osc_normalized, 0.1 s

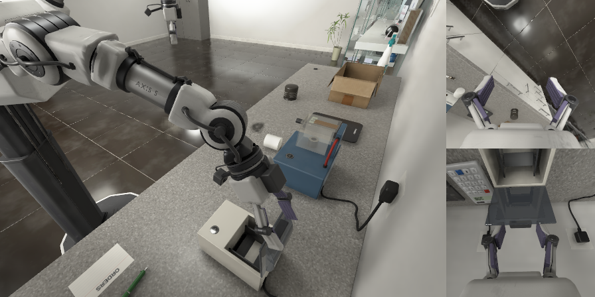R 756 -657 185, 40 -40 -82, 71 71 0, 60. L 564 247 329, 0 0 -100, 0 100 0, 96. Camera 627 -856 545, 10 78 -62, 99 -15 -3

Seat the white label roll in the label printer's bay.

[-0.003, 0.003, 0.031, 0.000, 0.000, 0.000, -0.25, 0.000, 0.000, 0.000, 0.000, 0.000, 0.000, -1.00]
